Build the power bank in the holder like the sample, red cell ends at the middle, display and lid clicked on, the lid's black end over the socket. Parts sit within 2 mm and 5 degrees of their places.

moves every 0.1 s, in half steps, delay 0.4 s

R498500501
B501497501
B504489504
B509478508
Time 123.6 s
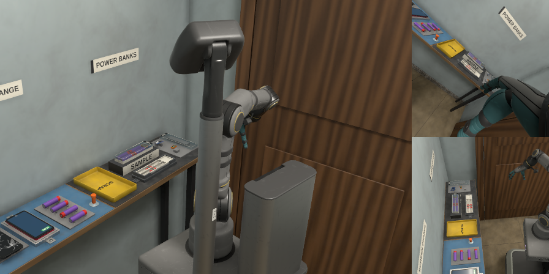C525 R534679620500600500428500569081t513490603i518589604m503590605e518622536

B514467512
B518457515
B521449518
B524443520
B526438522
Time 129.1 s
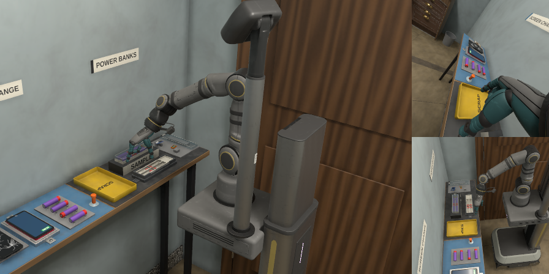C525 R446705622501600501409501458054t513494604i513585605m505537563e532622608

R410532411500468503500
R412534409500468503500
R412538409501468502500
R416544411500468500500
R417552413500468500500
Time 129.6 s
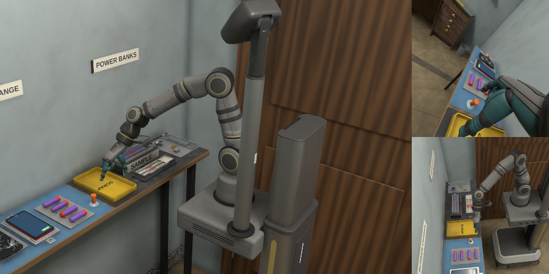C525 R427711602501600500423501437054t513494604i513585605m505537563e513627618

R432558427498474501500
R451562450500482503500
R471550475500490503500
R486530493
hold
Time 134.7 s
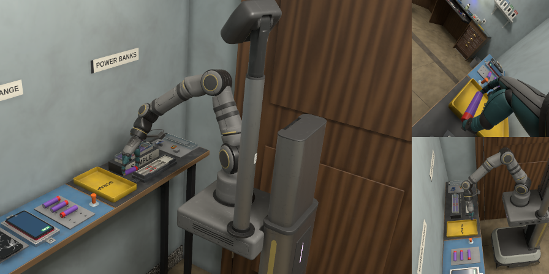C525 R443720640496600494443493418041t513503605i513575605m506538553e517632638

hold
hold
R500500500
hold
hold
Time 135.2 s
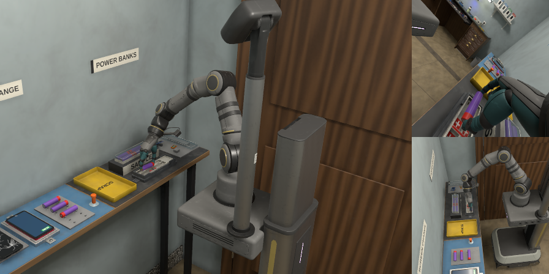C525 R454726656495600493443491418041t513503605i513575605m506538553e520636645

hold
R498500501
R497500500
hold
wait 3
R501504502499498498500
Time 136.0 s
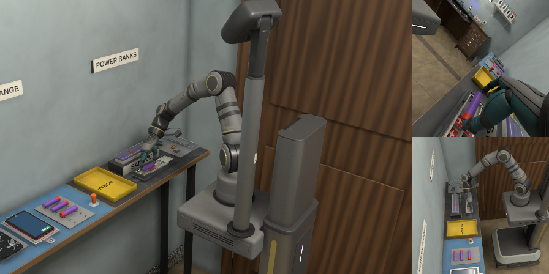C525 R454727656495600493443492418041t513503605i513575605m506538553e519636645

R502508499
R502510499
R500510500
hold
R500504503
R501502502
R503502503
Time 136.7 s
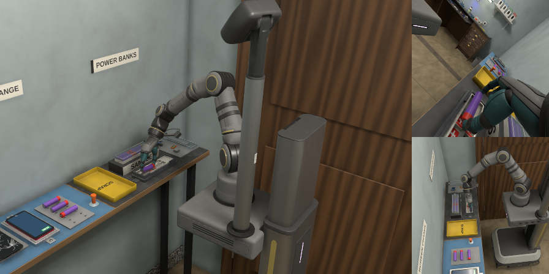C525 R454728656496600493444491418041t513503605i513575605m506538553e519637646

R501504502502500499500t500521499
R501508502t500516499i501485499
R499508498503500497500t500505500i500495500
R500508500503500497500t500499500i500501500
Ri500501500
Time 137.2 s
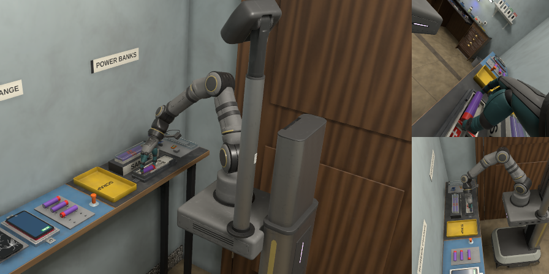C525 R454729656496600493444492418041t513503605i513575605m506538553e519637646

R500502500t500498500i500501500
Rt500498500i500502500
Rt501494500i500506500m500500501
Ri500506500m500499505
Rm500498506
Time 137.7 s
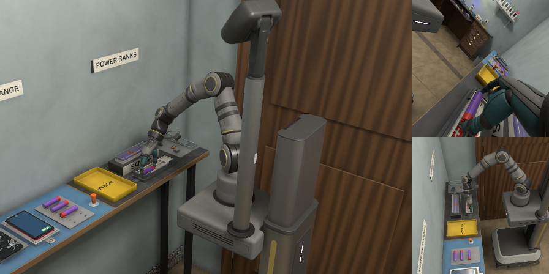C525 R454731656497600495444494417044t512501604i513577605m506538553e518638646

Rt500499500m500499506
R496490495m500500505
R487470485
R469456463
R445456437502500499500
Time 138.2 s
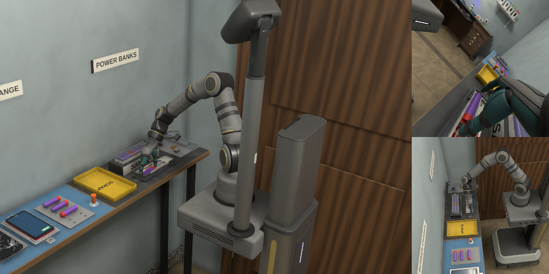C525 R454731656497600495444494417053t513495604i512584605m506536558e518637646

R426466414
R415476401502500499500
R413484398503500500500
R414488397
R413492395502500499500
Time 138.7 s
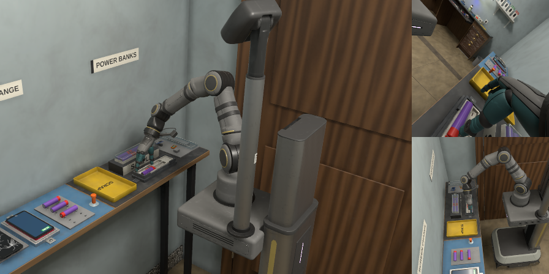C525 R448724648498600495444495417053t513495604i512584605m506537562e516634641

R413494395
R412498397502500499500
R413500398
R413504398
R414506397501500502500
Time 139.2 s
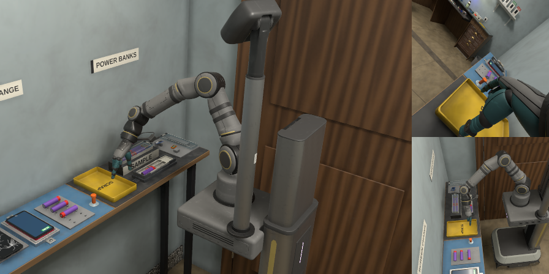C525 R429721626499600497444497417053t513495604i512584605m506537562e506636635

R414510397
R414516397503502500500
R422524409
R438536429
R460536455
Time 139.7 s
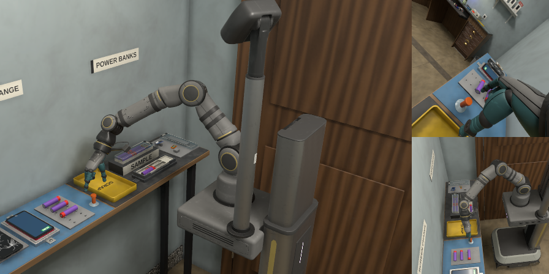C525 R410722603500600498444498417053t513495604i512584605m506537562e491644628

R481524480
hold
R501500502500500500500
hold
hold
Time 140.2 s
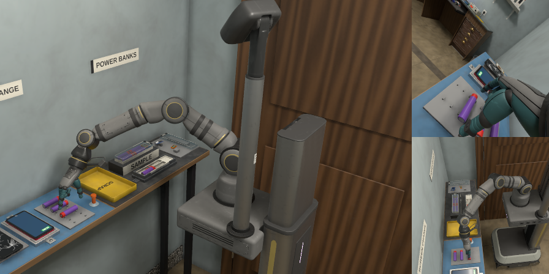C525 R395728586500600499443500418053t513495604i512584605m506537562e480655619

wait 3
R501498504
hold
hold
R501498502
hold
hold
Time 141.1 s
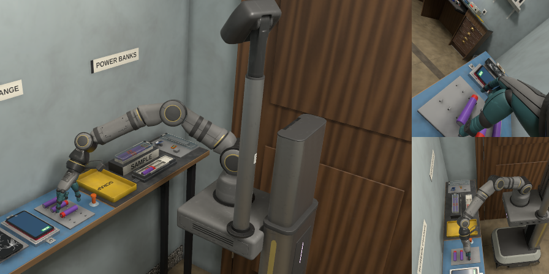C525 R395729585500600500443500417053t513495604i512584605m506537562e480655620

R501508502
R501518502501498502500
R501524502
R501520502t500503500i500497500
R501514502t500505500i500494500
R501508502t500505500
R501504502t500504500i500495500
Rt500504500i500495500
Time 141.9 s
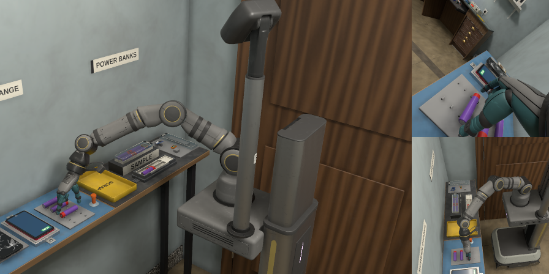C525 R395732585500600500444500417053t513495604i512583605m506537562e479656620

Rt500505500i500495500
Rt500503500
Rt500511501i501490501m500500499
Rt500518500i501482500m500500497
Rt501520499i502480499
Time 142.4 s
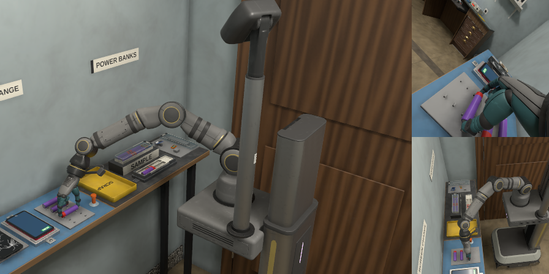C525 R395734585500600500444500417042t513501604i512576605m506537562e479657620

Rt501520499m500500497
Rm500500497
R501494502
R505474506m500500497
R514452517
R536436543498500501500e541444518
R557436569497500503500m500500498e558432532
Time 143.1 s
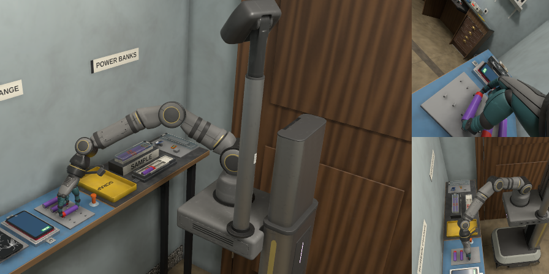C525 R395733586500600500444500417040t513503605i513575606m506537557e479657620

R574446592496500501500
R580458600496500501500
R583470603496500501500t502520499i500480498m500501499
R584478604496500501500
R587484605496500501500
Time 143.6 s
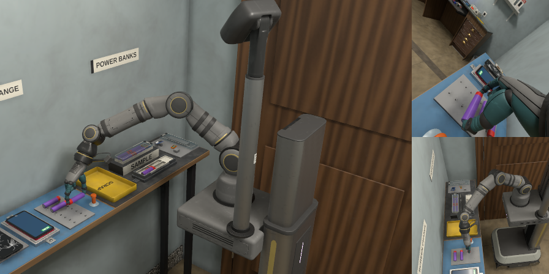C525 R403722595498600499444498417040t513503605i514575606m506537554e488646625

R587486605496500501500
R585490606497500503500
R584492604497500503500
R585496606497500503500
R584498604496500501500
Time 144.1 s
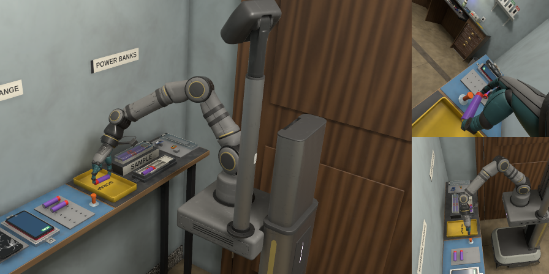C525 R422717618497600496444495417041t514503605i512574605m506538553e504636633

R585502606496500501500
R584506604496500501500t499520499i502481499
R584508604497500503500
R583512603497500503500
R583520603497500503500
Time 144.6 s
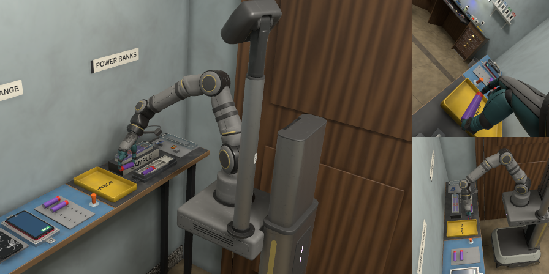C525 R442716643494600492444491418041t514503605i512574605m506538553e516633638

R579530598496500501500
R564540580496500501500
R546544555
R524534529
hold
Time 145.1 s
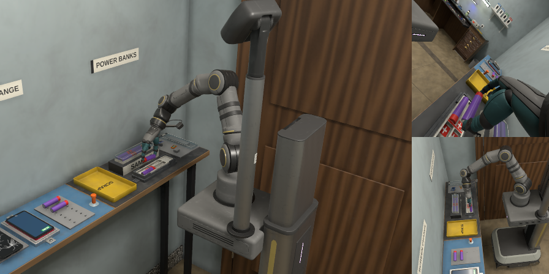C525 R460720665492599489444487418041t512503605i513574605m506538553e522636646

hold
hold
hold
hold
R499500498
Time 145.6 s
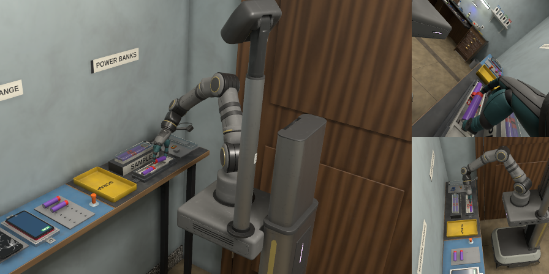C525 R464726670492599489444486418041t512503605i513574605m506538553e523640651

hold
R499500498
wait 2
R499504498
R499510498
R499512498
R500510500
R500506500t502520499
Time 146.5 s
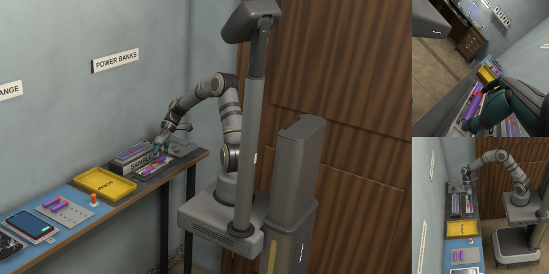C525 R464726670492599489444486418041t512503605i513574605m506538553e523640651

R500504500
R500504503
hold
R501504504
R501506502t500515500i501485500
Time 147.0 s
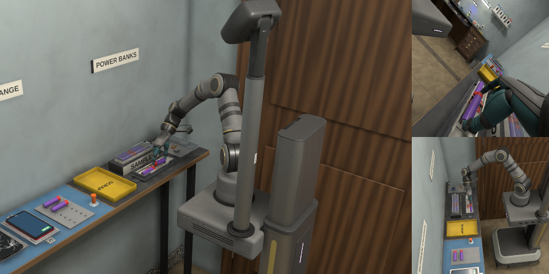C525 R464728670492599489444486418041t513503605i513574605m506538553e523640652

R501506502t500505500i500495500
R500506500t500499500i500501500
Rt500499500i500501500
Rt500498500i500501500
Rt500498500i500502500
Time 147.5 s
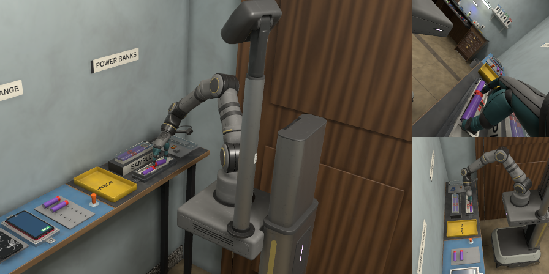C525 R464730670492599489444486418041t513502605i513575605m506538553e523641652

Rt500494500i500507500m500500501
Rt500493500m500499505
Rt500496500m500500505
R496494495m500500505
R486480486t500501500m500500505
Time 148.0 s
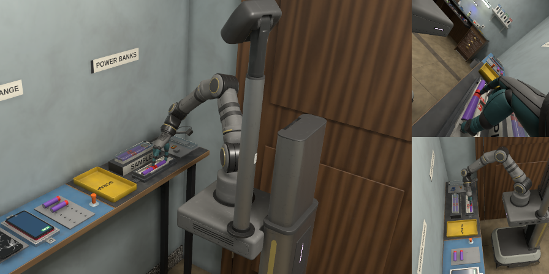C525 R464730670492599489444486418051t513496605i512582605m506538553e523641652

R468470467
R441470445502500499500
R422478425503500497500m500500501
R410484413503500497500
R409488409503500497500
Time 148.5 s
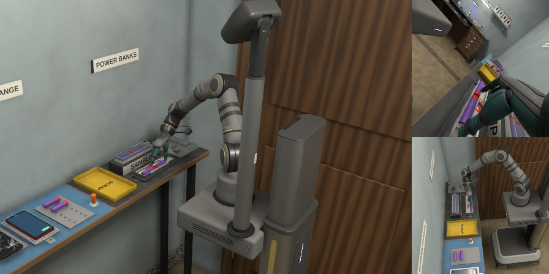C525 R462727668492599489444486418053t513494605i512584605m506537561e522640651

R409492409503500497500
R409494409503500497500
R408496410504500499500
R408496410504500499500
R409496409504500499500
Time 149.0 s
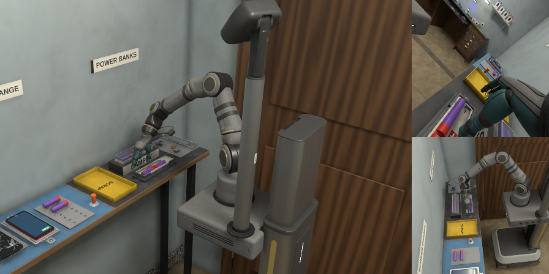C525 R443724650494599491444490418053t513494604i512584605m506537562e515638645

R409498409503500497500
R409498409504500499500
R409502409504500499500
R408502410504500499500
R409502412
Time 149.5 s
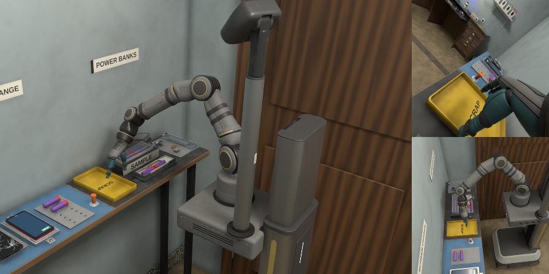C525 R421723628497600495444494417053t513494604i512584605m506537562e503640640

R409504412503500497500
R410506411
R410510411504502499500
R415514417
R432522434503502500500
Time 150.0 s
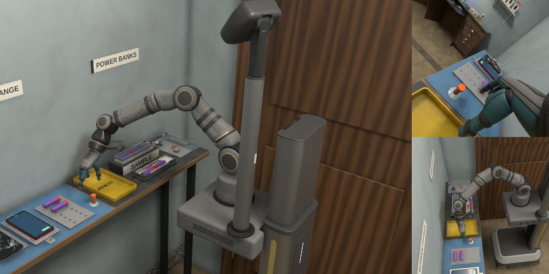C525 R403724610499600497444497417053t513494604i512584605m506537562e488649631

R453524456
R475518479
R492506494500500500500
hold
hold
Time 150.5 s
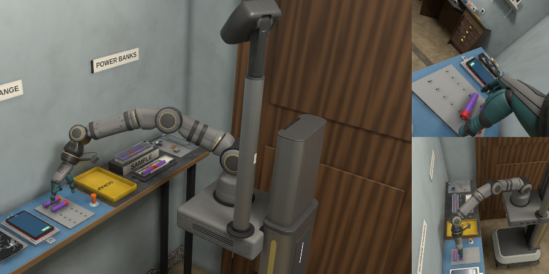C525 R385728592500600500443500418053t513494604i512584605m506537562e475665619

hold
hold
hold
R503498503
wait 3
R501508504
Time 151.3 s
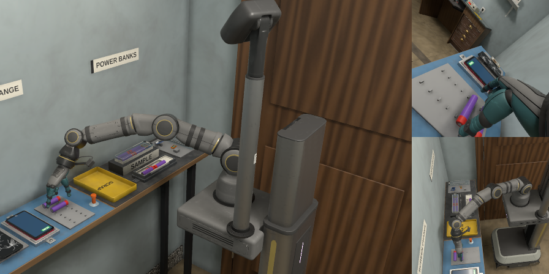C525 R385729592500600500443500418053t513494604i512584605m506537562e474667618

R501516504501500502500
R501522504
R501520502t499503500i500497500
R501514502t499505500i500495500
R501510502t500505500
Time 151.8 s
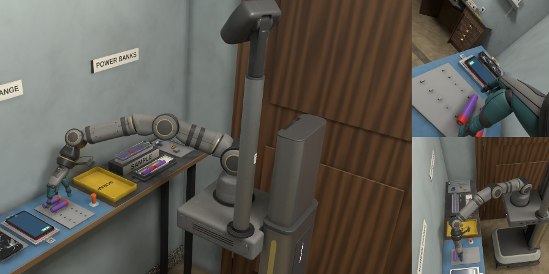C525 R385730592500600500443500418053t513494604i512584605m506537562e474668618

Rt500504500i500496500
Rt500504500i500496500
Rt500504500i500495500
Rt500504500i500501500
Rt500506501i500494501
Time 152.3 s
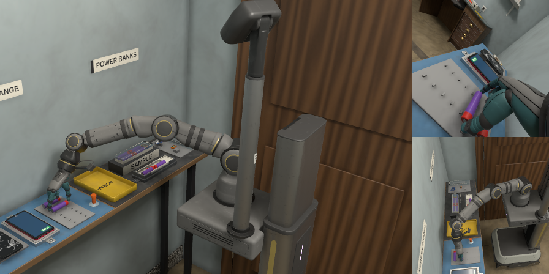C525 R385733593500600500443500418045t513500605i512578605m506537562e474669618

Rt500513500i501486500m500500497
Rt501519499i502478499
Ri502480499
Rt501520499m500500497
R504494502
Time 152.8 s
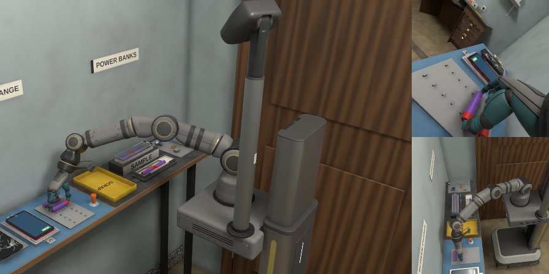C525 R385733593500600500443500418041t513503605i512576606m506537561e474669618

R512476511m500500497
R523456525
R548448551498500501500m500500498
R571452573497500503500e558408548
R589464592t502520499i500480499m500500498
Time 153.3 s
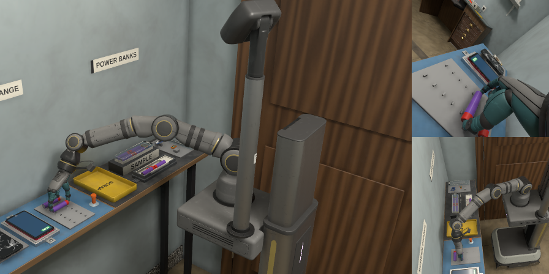C525 R386733593500600500443500418040t512503605i513575606m506537557e474667619

R596474597496500501500
R596482600
R596486600496498501500
R596490600
R597492601
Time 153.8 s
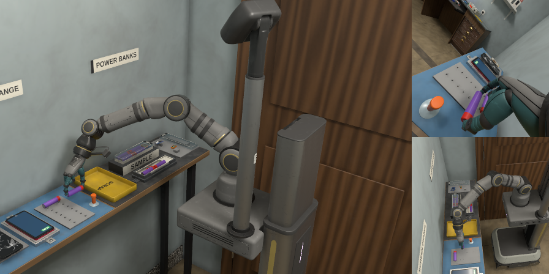C525 R402723610498600498443497418040t513503605i512575606m506537554e487650629

R597494601497500500500
R597498601496500501500
R596500600
R596504600496500501500
R596506600
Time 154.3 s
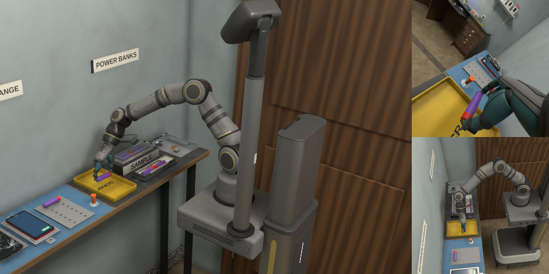C525 R421721630497600497444496417040t513503605i512575606m506537554e502640638

R593512597496500501500
R578520581
R558528561
R532522533t500520499m500501499
R514512514
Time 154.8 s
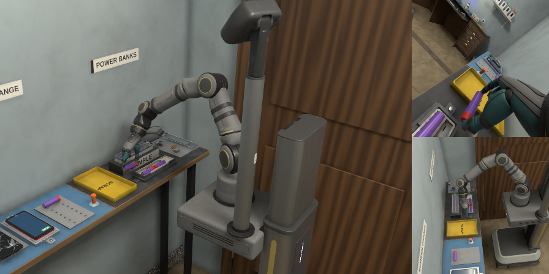C525 R442722651495600494444492418040t513503605i512575606m506537554e514637644

R504502505
hold
hold
hold
hold
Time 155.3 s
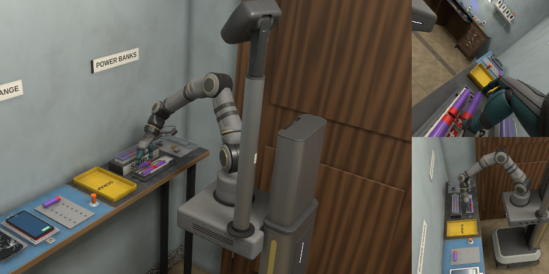C525 R450726659495600493444491418041t513503605i512575606m506538553e517639647

R499500498
hold
R499500498
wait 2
R497506500500498500500
R497510500
R497512500
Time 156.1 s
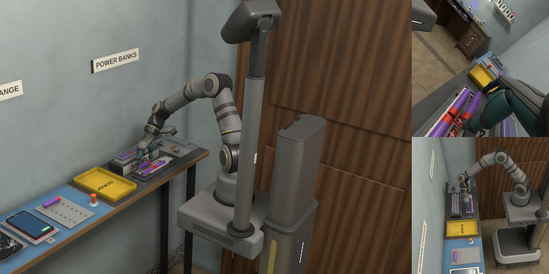C525 R449726659495600493444491418041t513503605i512575606m506538553e517639647

R498510501
hold
R500504500t499520499i502480499
R501502502
R501502502
R503504503
